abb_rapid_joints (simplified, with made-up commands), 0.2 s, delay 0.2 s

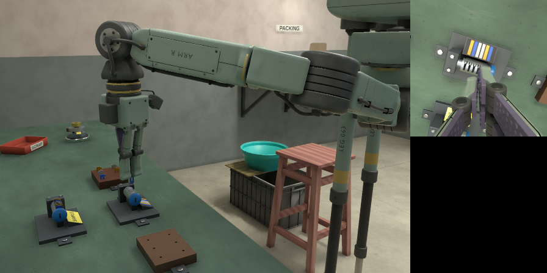R joints -6 104 84 70 79 100 116, 756 -303 913, 0 0 -100, 2 100 0, 0. Torso joints 583. Camera 1151 274 1158, -71 -66 -25, -68 73 0
MoveAbsJ [-6.3,103.7,84.2,70.0,79.0,100.0,115.8], v10, fine, tool0;
g_MoveTo 0.5;
Set_torso [582.7];

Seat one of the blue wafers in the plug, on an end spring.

MoveAbsJ [-7.6,102.3,83.9,70.7,80.3,99.7,133.7], v30, fine, tool0;
g_MoveTo 0.0;
